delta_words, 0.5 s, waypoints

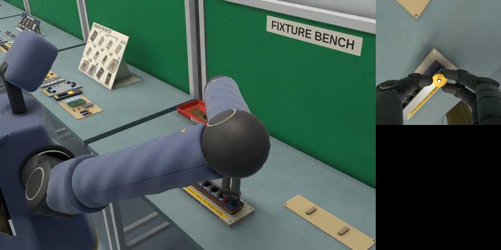R 100 833 1055, 0 100 1, -27 1 -96, 17, tips 0 -22 158, 15 18 160, -15 18 159. Base. Camera 927, -3 49 87, 100 5 0

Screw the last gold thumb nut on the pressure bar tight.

R right 2 near 2 cw 55 close 15t500507497i500495498m500497499 B500500500
